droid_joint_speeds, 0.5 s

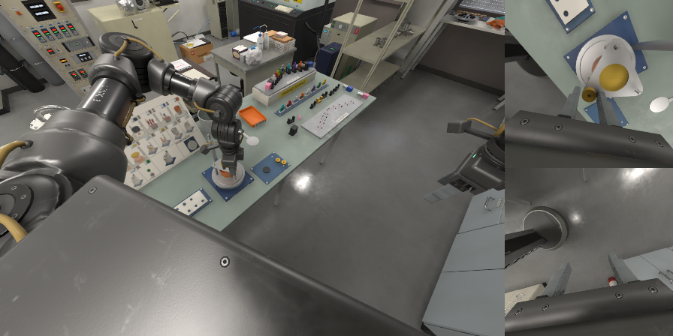R joints 126 41 -123 115 -72 21 99, 479 -309 1182, 0 0 -100, 88 -48 0, 69. L joints 94 38 -113 121 -71 -8 102, 429 256 996, 0 0 -100, 93 36 0, 31. Torso joints 868. Base. Camera 115 30 1552, 51 23 -82, 41 -91 0

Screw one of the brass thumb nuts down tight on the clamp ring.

[0.01, 0.00, -0.01, 0.00, 0.00, 0.01, 0.00, 0.37, -0.02, 0.01, 0.06, 0.00, -0.05, 0.00, 1.43, 0.89, -0.004, 0.000, 0.000, 0.000]
